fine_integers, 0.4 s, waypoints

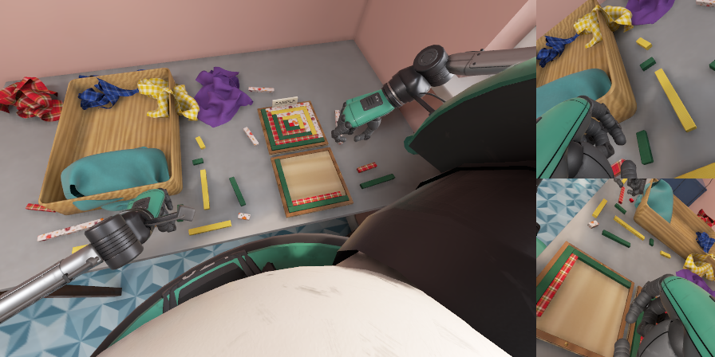R 290 -386 134, -1 0 -100, 37 93 -1, 9, tips 18 30 107, 18 65 108, 6 43 74, -10 40 66, -22 39 59. L 335 91 62, -3 -7 -100, -99 14 2, 9, tips 17 -30 106, 18 -64 108, 6 -44 74, -10 -40 66, -21 -39 60. Base. Head -27 61. Camera 74 -30 603, 40 -23 -89, -46 -89 2
29046,-38640,13352,-5827,-30789,64,931,1791,2975,10667,1753,6468,10760,648,4344,7444,-982,4045,6578,-2170,3938,5946,33529,9129,6242,20206,-23185,476,919,1741,-2974,10616,1758,-6410,10780,641,-4376,7437,-992,-4023,6593,-2104,-3932,5968,0,0,0,-4781,10578

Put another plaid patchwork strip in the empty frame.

29033,-38661,13344,-5824,-30788,70,974,1789,2981,10666,1706,6447,10837,646,4353,7463,-982,4045,6581,-2153,3939,5957,36059,17391,3145,20935,-23242,-229,877,1742,-2967,10617,1750,-6378,10775,637,-4395,7449,-996,-4026,6591,-2152,-3924,5908,2,0,0,-4780,10568
